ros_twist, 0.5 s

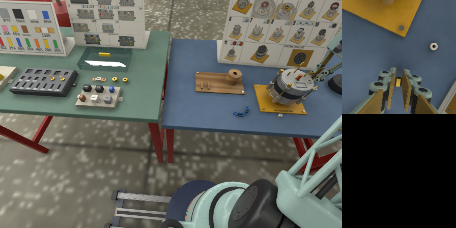R 686 -502 846, 0 1 -100, 96 28 1, 13. Base. Camera 49 214 1443, 53 3 -85, 7 -100 0

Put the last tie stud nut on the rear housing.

twist: {linear: {x: -0.091, y: 0.067, z: 0.137}, angular: {x: 0.80, y: 0.14, z: -0.42}}
gripper: {position: 0.000}
cmd_vel: {linear: {x: 0.000, y: 0.000}, angular: {z: 0.000}}
